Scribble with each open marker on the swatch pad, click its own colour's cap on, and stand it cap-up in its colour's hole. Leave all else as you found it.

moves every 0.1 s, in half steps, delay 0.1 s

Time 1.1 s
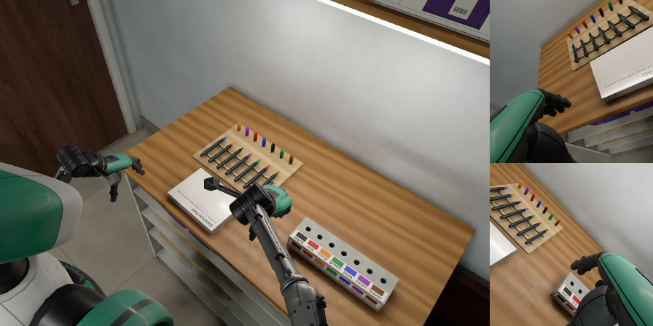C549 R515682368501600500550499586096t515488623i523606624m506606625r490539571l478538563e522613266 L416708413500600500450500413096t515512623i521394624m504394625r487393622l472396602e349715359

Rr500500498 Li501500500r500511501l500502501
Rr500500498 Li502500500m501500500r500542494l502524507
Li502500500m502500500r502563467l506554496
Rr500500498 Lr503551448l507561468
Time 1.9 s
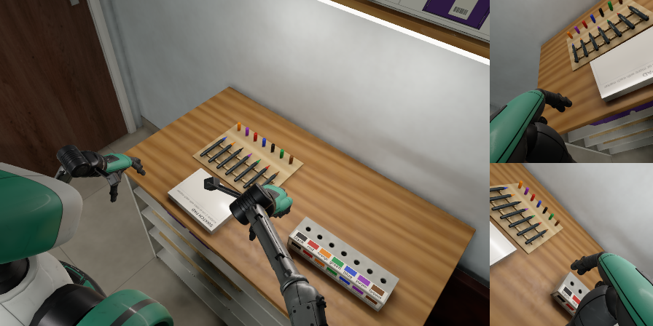C549 R515682368501600500550499586096t515488623i523606624m506606625r490540567l478539560e522613266 L416708413500600500450500413096t515512623i523394624m506394625r490461571l479462566e349715359

Rt500506501i500491501m500494500 L492490506t500494501i500509501m500506500
Rt500511501i500486501m500488500 L478476515t500489501i500514501m500512500
Rt500511501i501488500m500488500 L460462528t500489501i500512500m500512500
Rt500512500i501490500m500488500 L443452538t500488500i500510500m500512500
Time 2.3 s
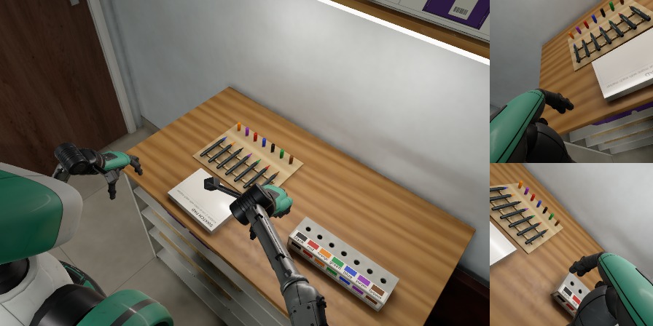C549 R515682368501600500550499586089t515494624i523596626m506600625r490540566l478539560e522613266 L414706414500600500450500413090t515506624i523404626m506400625r490460566l478461560e349714360

Rt500513500i500489500m500488500 L428448545t500487500i500511500m500512500
Rt500512500i500488500m500488500 L419452544t500488500i500511500m500512500e466476536
Rt500513500i500489500m500488500 L418454543t500487500i500511500m500512500e433462540
Rt500511500i500488500m500488500 L422452541t500489500i500512500m500512500e414446543
